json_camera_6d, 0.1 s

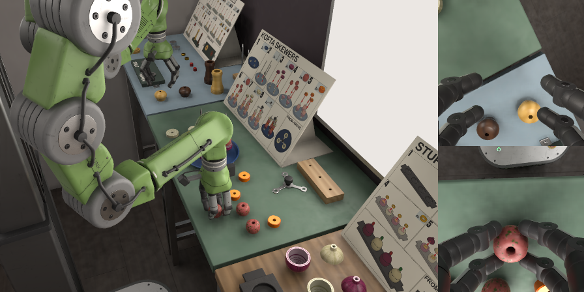R -10 164 1078, 1 80 60, -35 -56 75, 15, tips 18 -16 147, 18 15 147, -18 15 147, -18 -15 147. L -200 -226 1428, 1 81 59, -99 -10 14, 55, tips 18 36 146, 18 -36 147, -18 -36 147, -18 36 146. Base. Camera 795, -1 -80 -59
{"right": {"position": [-0.010, 0.164, 1.078], "rotation": [-0.938, 0.216, -0.272, -0.347, -0.557, 0.755], "gripper": 0.015, "thumb": [0.018, -0.016, 0.147], "index": [0.018, 0.015, 0.147], "middle": [-0.018, 0.015, 0.147], "ring": [-0.018, -0.015, 0.147]}, "left": {"position": [-0.200, -0.226, 1.428], "rotation": [-0.171, 0.583, -0.794, -0.985, -0.095, 0.143], "gripper": 0.055, "thumb": [0.018, 0.036, 0.146], "index": [0.018, -0.036, 0.147], "middle": [-0.018, -0.036, 0.147], "ring": [-0.018, 0.036, 0.146]}, "base": [0.000, 0.000, 0.000]}

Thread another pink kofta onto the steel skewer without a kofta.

{"right": {"position": [-0.010, 0.164, 1.078], "rotation": [-0.938, 0.216, -0.272, -0.347, -0.557, 0.755], "gripper": 0.000, "thumb": [0.018, -0.007, 0.143], "index": [0.018, 0.002, 0.142], "middle": [-0.018, 0.002, 0.141], "ring": [-0.018, -0.003, 0.141]}, "left": {"position": [-0.200, -0.226, 1.429], "rotation": [-0.171, 0.583, -0.794, -0.985, -0.096, 0.142], "gripper": 0.055, "thumb": [0.018, 0.036, 0.147], "index": [0.018, -0.036, 0.147], "middle": [-0.018, -0.036, 0.147], "ring": [-0.018, 0.036, 0.147]}, "base": [0.000, 0.000, 0.000]}
